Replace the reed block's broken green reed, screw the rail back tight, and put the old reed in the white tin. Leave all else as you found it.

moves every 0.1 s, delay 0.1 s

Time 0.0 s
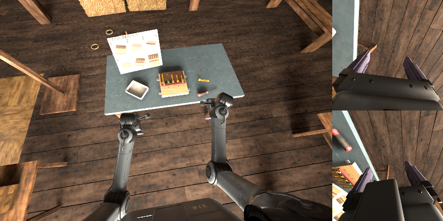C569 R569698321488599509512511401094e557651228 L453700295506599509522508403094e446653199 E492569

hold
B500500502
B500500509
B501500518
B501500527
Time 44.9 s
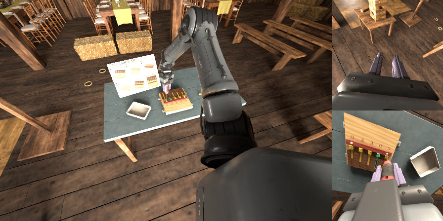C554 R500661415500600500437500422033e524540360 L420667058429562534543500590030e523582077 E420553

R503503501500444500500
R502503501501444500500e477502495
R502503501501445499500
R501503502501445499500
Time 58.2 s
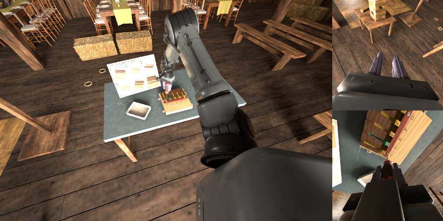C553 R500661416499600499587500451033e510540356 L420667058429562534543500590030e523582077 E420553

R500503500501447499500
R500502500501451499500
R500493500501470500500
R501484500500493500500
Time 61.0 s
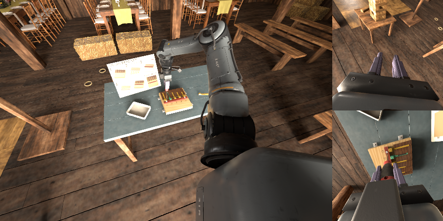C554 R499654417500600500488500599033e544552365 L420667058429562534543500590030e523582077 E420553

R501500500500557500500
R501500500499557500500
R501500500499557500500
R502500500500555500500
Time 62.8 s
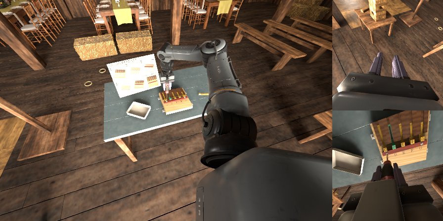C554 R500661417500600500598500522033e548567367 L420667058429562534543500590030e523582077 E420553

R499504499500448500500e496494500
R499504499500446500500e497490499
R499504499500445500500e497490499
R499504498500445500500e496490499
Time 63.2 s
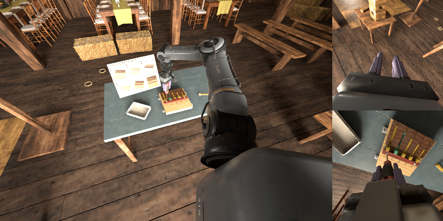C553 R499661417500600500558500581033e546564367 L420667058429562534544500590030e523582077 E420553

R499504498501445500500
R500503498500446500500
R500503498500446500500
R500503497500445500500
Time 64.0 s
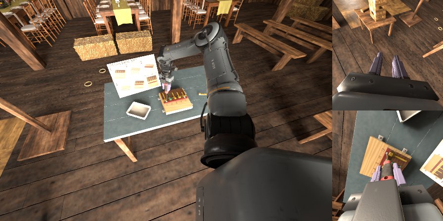C554 R499661416500600500414500551033e540552365 L420667058429562534543500590030e523582077 E420553

R502503498500445500500e486483494
R502503498501446500500
R502503498501446500500
R502503499500445500500
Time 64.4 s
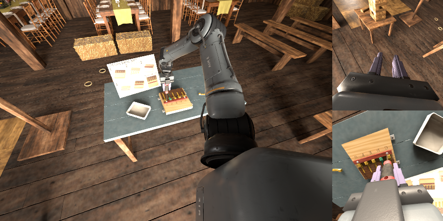C554 R499661416500600500404500472033e534545363 L420667058429562534543500590030e523582077 E420553

R503503499500445500500
R503503499501445500500
R502503499501446500500
R502503500501448500500
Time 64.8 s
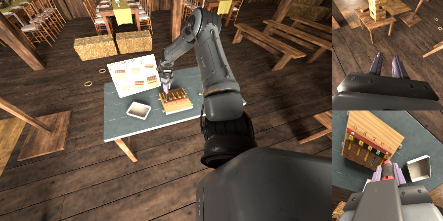C554 R500661416500600500456499410033e527541361 L420667058429562534543500590030e523582077 E420553

R502503500500456500500
R502503500500467499500
R501503500501482499500
R501503499501494500500
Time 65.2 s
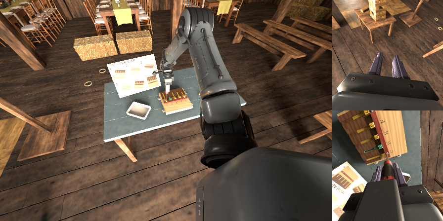C554 R500661416500600499520499402033e521539359 L420667058429562534543500590030e523582077 E420553

hold
hold
R501493500
R501484500500504499500
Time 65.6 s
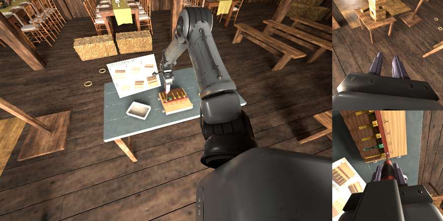C554 R500661416500600500526500403033e520539358 L420667058429562534543500590030e523582077 E420553

R502481501500524499500
R505486501500546500500
R510493502500555500500e522498503
R514497504500556500500
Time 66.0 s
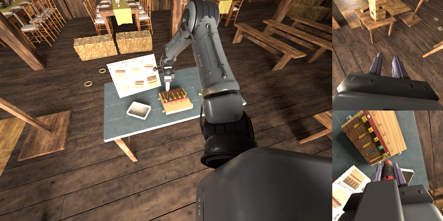C554 R501654416500600500489500401033e525535357 L420667058429562534544500590030e523582077 E420553

R518497506500556500500
R522497507500557500500
R525498508500557499500
R527499509500556499500
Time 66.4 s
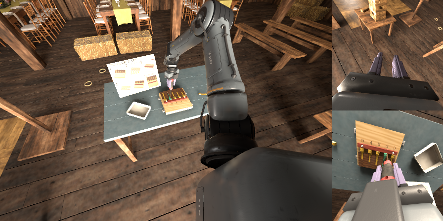C554 R509653418500600500417500444033e537537360 L420667058429562534543500590030e523582077 E420553

R528500510500556500500
R529500510500557500500
R529501510500557500500
R528503510500557500500
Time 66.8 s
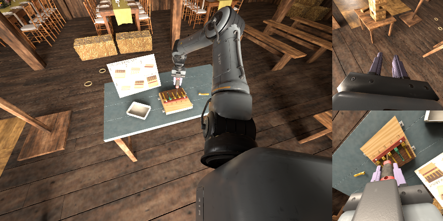C554 R521653423500600500404500527033e548542361 L420667058429562534543500590030e523582077 E420553

R526504509500556500500
R524503509500556499500
R521503508500557499500
R518502506500557500500
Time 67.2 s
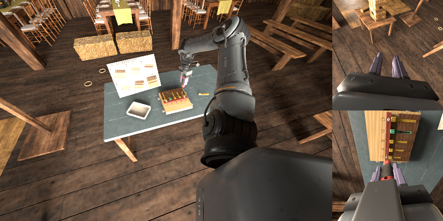C554 R533654427500600500459500591033e556549362 L420667058429562534543500590030e523582077 E420553

R514502504500556500500
R509501503500556500500
R504501502500556500500
R502500501500557500500
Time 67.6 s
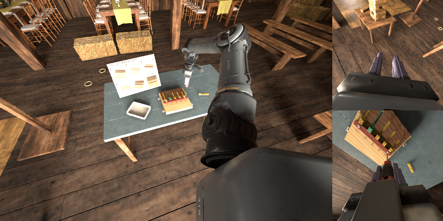C554 R539655429500600500544500590033e561554362 L420667058429562534543500590030e523582077 E420553

R501499500500557500500
R502499500500556500500
R501500499499556500500
R501500499499553500500
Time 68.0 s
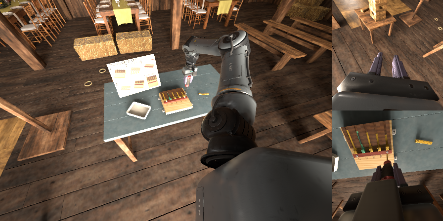C554 R540655429500600500597500525033e564559363 L420667058429562534543500590030e523582077 E420553

R501500499500533500500
hold
R500499500500502500500
hold
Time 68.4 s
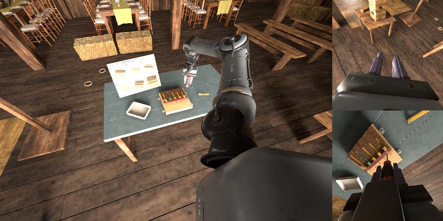C554 R541655428500600500597500475033e565561363 L420667058429562534543500590030e523582077 E420553

hold
hold
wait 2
R500506501501485500500
R500511502501472500500
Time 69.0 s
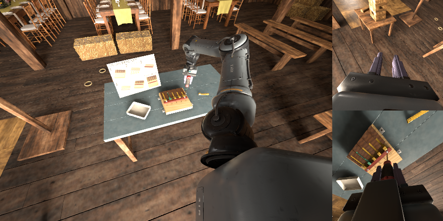C554 R541655429500600500597500477033e565561363 L420667058429562534543500590030e523582077 E420553

R500511501500473500500
R500508501500480500500
R500506500500488500500
R500506500500495500500
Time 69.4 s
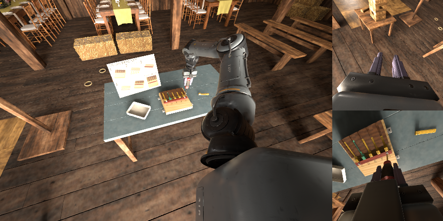C554 R541660429500600500599500513033e563561363 L420667058429562534543500590030e523582077 E420553

R500507500500498500500
R500508500500496500500
R499506501500485500500
R499505500501476500500
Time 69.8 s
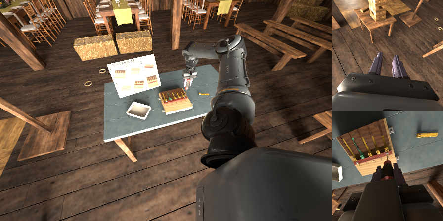C553 R541662429500600500598500521033e562562363 L420667058429562534543500590030e523582077 E420553

R499505499501482500500
R500505499501493500500
hold
hold
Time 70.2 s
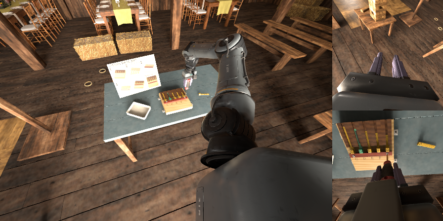C553 R541662429500600500591501541033e562561364 L420667058429562534543500590030e523582077 E420553

R499505499501476499500
R498505499501452499500
R498505499501444500500
R499505499501443500500
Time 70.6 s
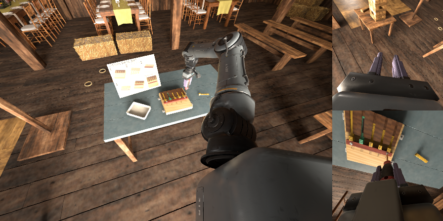C553 R540662429500600500564500577033e561560364 L420667058429562534543500590030e523582077 E420553

R499505498501443500500
R499505498501443499500
R499505498501443499500
R499505498502443499500
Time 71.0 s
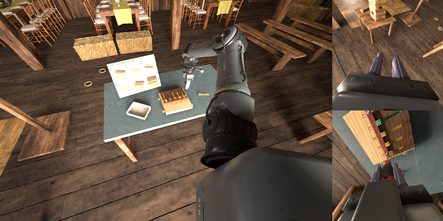C553 R540662429499600499483501598033e558556364 L420667058429562534543500590030e523582077 E420553

R500505498502443500500
R500505498501443500500
R500505498501443499500
R500505498501444499500
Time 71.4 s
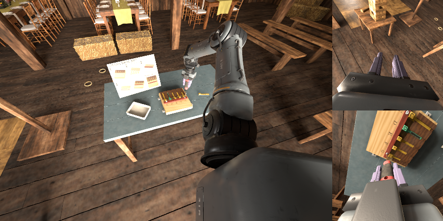C553 R539662428500600499414500551033e554551363 L420667058429562534543500590030e523582077 E420553

R501505497501444500500
R502505497501443500500
R502505498501443500500
R502505498501443499500
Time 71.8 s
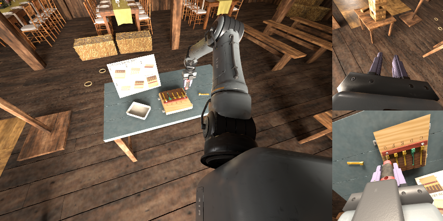C553 R540662428499600500405499468033e549546363 L420667058429562534543500590030e523582077 E420553

R502505498501443499500
R502505499501443499500
R502505499501444499500
R502505499501444499500
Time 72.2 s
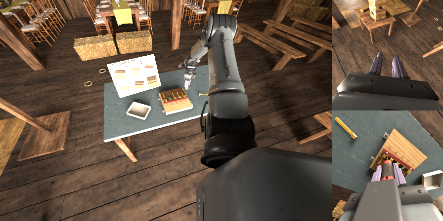C553 R540662428499600500463500407033e543544362 L420667058429562534543500590030e523582077 E420553

R503505500501443499500
R503505500501443498500
R502505500502444499500
R502505501501444499500
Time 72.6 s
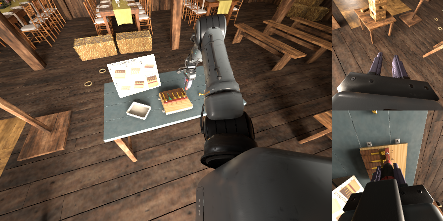C553 R541662428499600500546500411033e536545363 L420667058429562534543500590030e523582077 E420553

R501505501501443499500
R501505501501443499500
R500504500501444499500
R500503500501448499500
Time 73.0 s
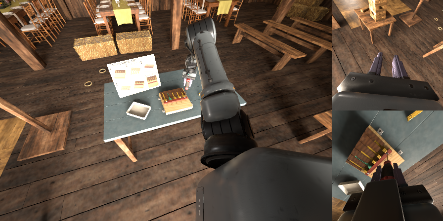C553 R541662429499600500597501478033e529548363 L420667058429562534543500590030e523582077 E420553

R501494500501467499500
R501485500501492499500
R500482500500522499500
R500487500499546500500
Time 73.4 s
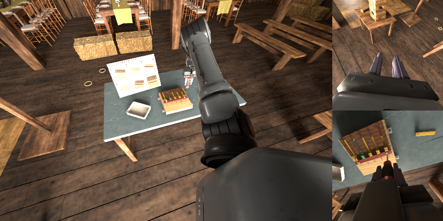C554 R541658429500600501599500510033e524548363 L420667058429562534543500590030e523582077 E420553

R501494499500556500500
R501499498500557500500
R499500498500557501500
R500500498500557500500
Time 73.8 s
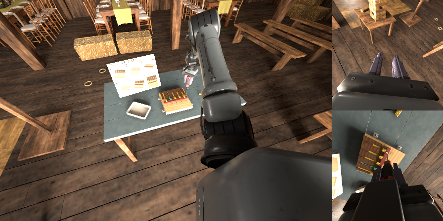C554 R541655428500600500574500433033e530542361 L420667058429562534543500590030e523582077 E420553

R500499499500556500500
R499500499500556500500
R499500499500557500500
R498500499500557500500
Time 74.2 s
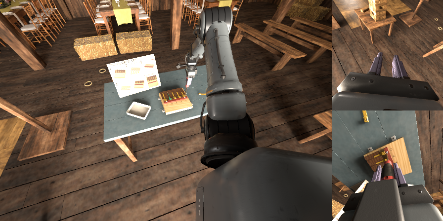C554 R541655428500600500496500400033e537539361 L420667058429562534543500590030e523582077 E420553

R498500500500557500500
R498500500500557500500
R498499501500557500500
R499499501500556500500
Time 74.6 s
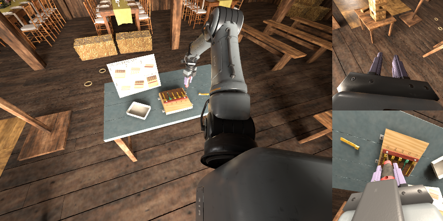C554 R540655428500600500420500439033e545540361 L420667058429562534543500590030e523582077 E420553

R499500501500556500500
R499500501500557500500
R499500501500557500500
R499500501500557500500
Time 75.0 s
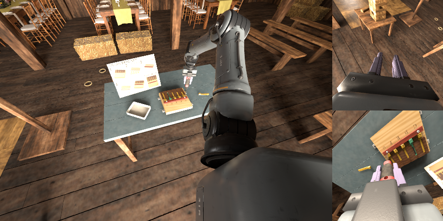C554 R540655428500600501402500522033e552543361 L420667058429562534543500590030e523582077 E420553

R499500501500557500500
R500500502500557500500
R501500502499556500500
R501500501499556500500
